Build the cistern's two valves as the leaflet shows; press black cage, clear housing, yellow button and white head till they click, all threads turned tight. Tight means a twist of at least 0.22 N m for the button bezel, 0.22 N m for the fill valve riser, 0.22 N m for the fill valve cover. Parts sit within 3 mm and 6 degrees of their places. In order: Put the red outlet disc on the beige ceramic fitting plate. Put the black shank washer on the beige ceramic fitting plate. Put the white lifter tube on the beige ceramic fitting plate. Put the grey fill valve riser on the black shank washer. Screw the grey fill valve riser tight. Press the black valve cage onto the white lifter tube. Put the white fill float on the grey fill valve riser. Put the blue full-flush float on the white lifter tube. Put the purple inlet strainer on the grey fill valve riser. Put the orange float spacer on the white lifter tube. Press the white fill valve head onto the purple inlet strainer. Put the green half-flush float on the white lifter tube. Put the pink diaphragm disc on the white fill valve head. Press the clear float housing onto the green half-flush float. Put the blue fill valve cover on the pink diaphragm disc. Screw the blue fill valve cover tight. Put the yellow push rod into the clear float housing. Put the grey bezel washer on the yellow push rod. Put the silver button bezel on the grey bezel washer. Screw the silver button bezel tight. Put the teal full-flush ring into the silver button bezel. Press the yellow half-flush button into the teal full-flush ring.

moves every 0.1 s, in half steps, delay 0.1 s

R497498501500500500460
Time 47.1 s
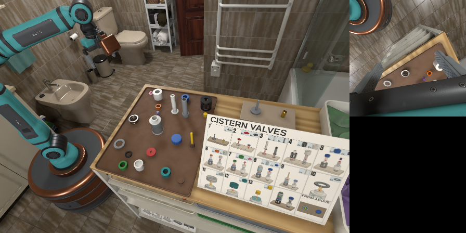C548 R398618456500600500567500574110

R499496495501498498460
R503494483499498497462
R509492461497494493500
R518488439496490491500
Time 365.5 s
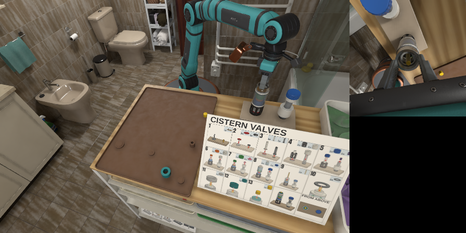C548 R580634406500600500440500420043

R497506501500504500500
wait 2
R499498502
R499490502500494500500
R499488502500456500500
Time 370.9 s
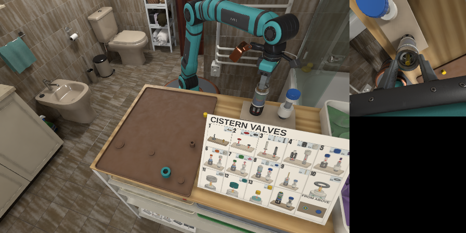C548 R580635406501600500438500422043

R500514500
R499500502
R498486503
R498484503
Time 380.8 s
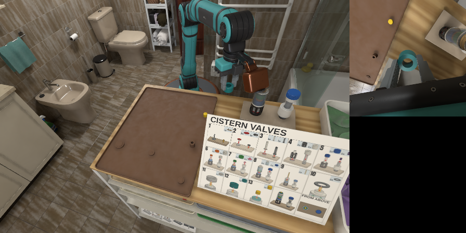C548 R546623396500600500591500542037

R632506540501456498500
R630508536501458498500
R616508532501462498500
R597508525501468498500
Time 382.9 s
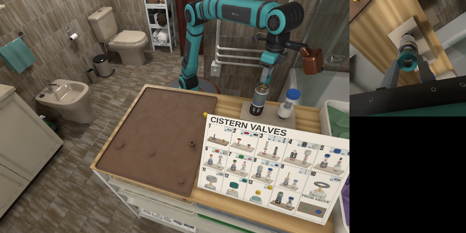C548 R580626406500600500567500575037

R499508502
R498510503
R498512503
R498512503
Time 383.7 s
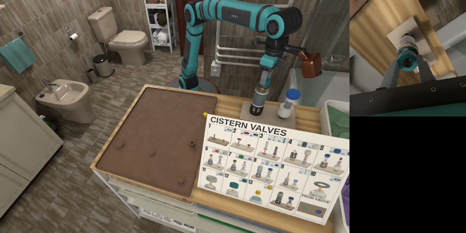C548 R580630406500600500567500575037

R498510503
R498510503
R497510501
R497510501
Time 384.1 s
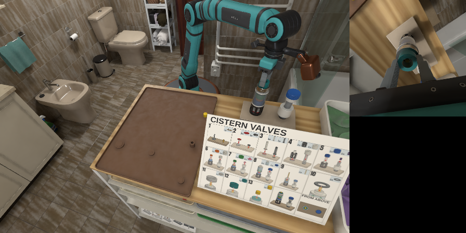C548 R580632406500600500567500575037

hold
R498502503
hold
R498498503500500500514
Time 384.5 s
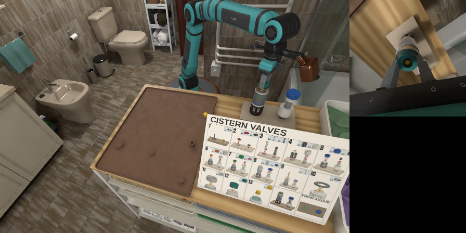C548 R580634406500600500567500575037

hold
R497498501
hold
hold
hold
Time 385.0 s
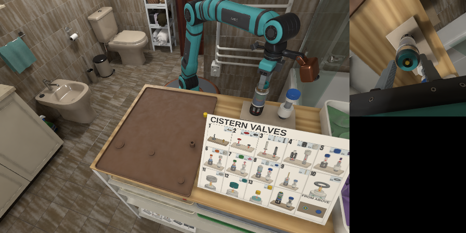C548 R580634406500600500567500575051

R498486503
R493476503
R482462503
R466456503
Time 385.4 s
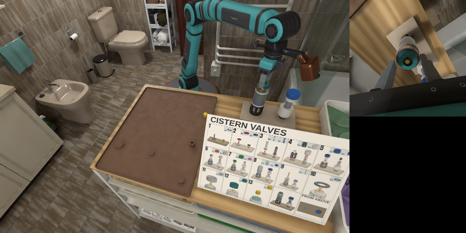C548 R580631406500600500567500575051

R436464506498498499500
R409480508500496500486
R385506508500494500500
R378526509
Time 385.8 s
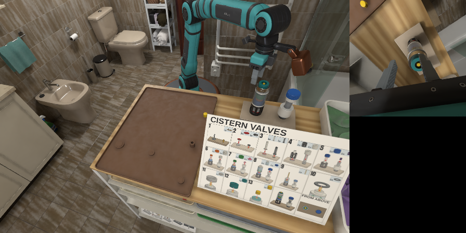C548 R567627407500600500565500576037

R376546509500496500500
R380558510500496500500
R384568510500494500500
R390576509
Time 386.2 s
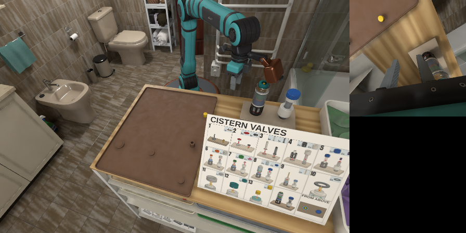C548 R546637408501600501563499578037

R397584508499496502500
R403590507499496502500
R413596506
R423596508
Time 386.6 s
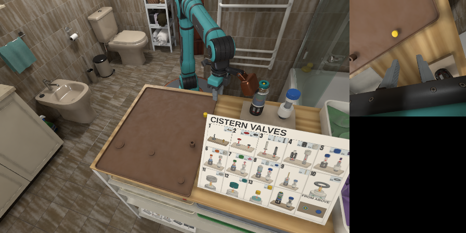C548 R529652408501600500561499579037

R438590507499498502500
R455576506
R470554503
R482536503
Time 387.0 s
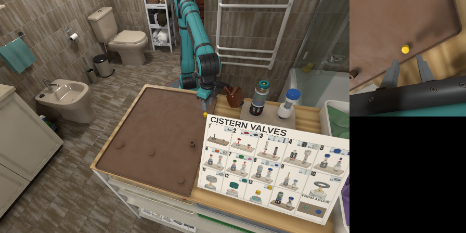C548 R521666409500600500560500580037

R491518504
R496506502
hold
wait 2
R501498503
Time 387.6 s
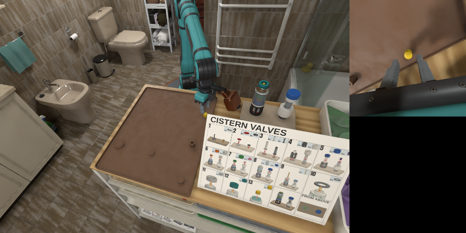C548 R519669409500600500560500580037

R503498502
hold
hold
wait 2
R499508502
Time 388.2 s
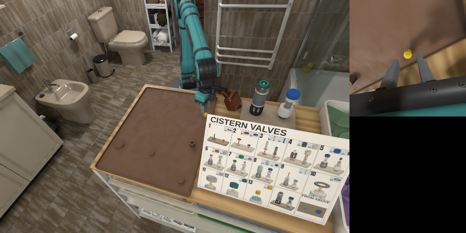C548 R520669409500600500560500580037

R499520502
R499534502
R499540502
R501536503
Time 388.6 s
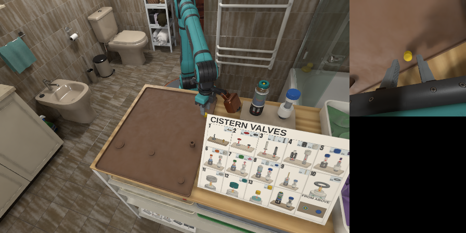C548 R520674409500600500560500580037

R501524503
R501512503
hold
hold
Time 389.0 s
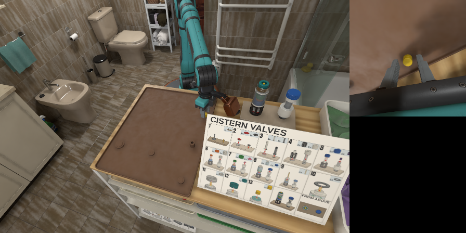C548 R520677409500600500560500580037

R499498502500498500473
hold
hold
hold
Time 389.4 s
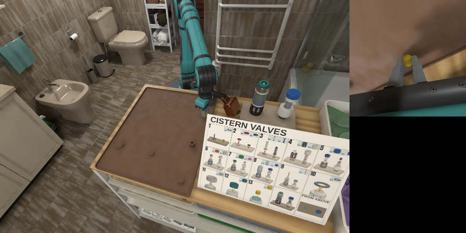C548 R520677409500600500560500580018

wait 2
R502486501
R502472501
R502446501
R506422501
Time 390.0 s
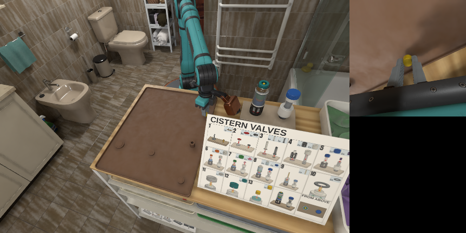C548 R520674409500600500560500580019

R522400502500502500500
R541386501
R561384499500504500500
R576388497
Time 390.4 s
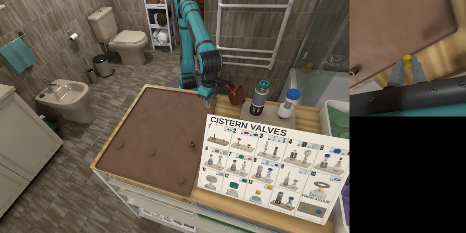C548 R525656409500600500561500580018

R591396496501504498500
R598404496501504498500
R605412495500504500500
R610418496500504500500
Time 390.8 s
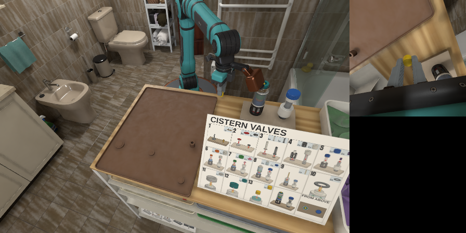C548 R541639408500600500562500578018

R617424495500504500500
R620432495501506498500
R621442496499506497500
R620454495
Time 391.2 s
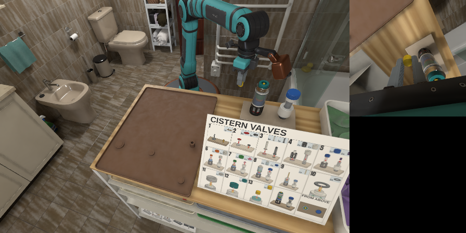C548 R561627407500600500565500576018

R607472496500504500500
R591490496500504500500
R562504498
R537510501
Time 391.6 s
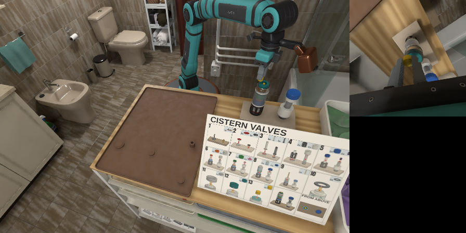C548 R578625406499600500567501575018

R515506502
hold
hold
hold
R499498502
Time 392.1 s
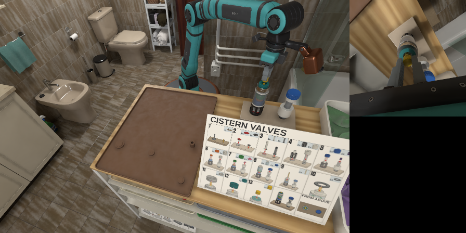C548 R581626406500600500567500575018

hold
R499500502
R498504503
R496508502
R496510502
R497508501
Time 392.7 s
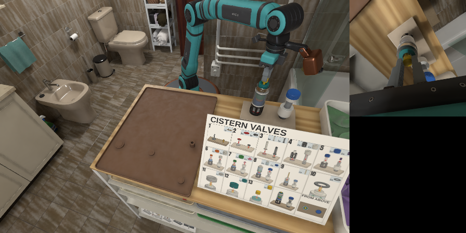C548 R580627406500600500567500575018

R499506502
R499502502
hold
hold
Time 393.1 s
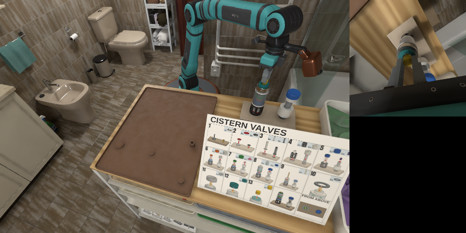C548 R581629406500600500567500575018

R497498501
R496498500
hold
R497500501
R499502502
R498506503
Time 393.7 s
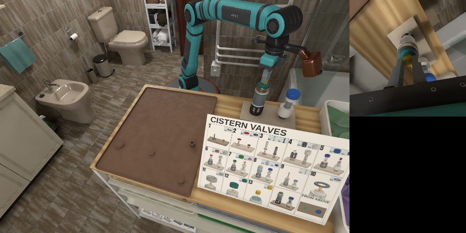C548 R580629406500600500567500575018

R499508502
R499508502
R499498502
hold
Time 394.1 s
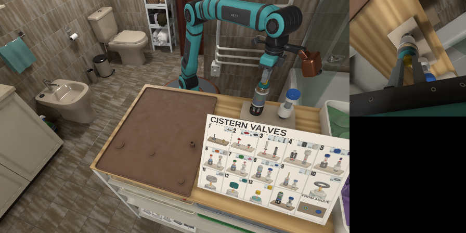C548 R580629406500600500567500575018

hold
hold
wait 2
R497492501
R497488501
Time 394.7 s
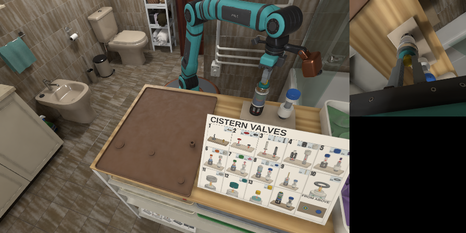C548 R580629406500600500567500575018

R497486501
R496488502
hold
hold
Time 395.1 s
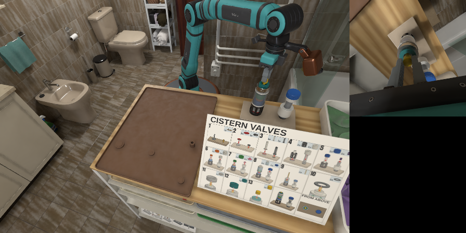C548 R580627406500600500567500575018

R499496502
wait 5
R496498502
hold
R495496501
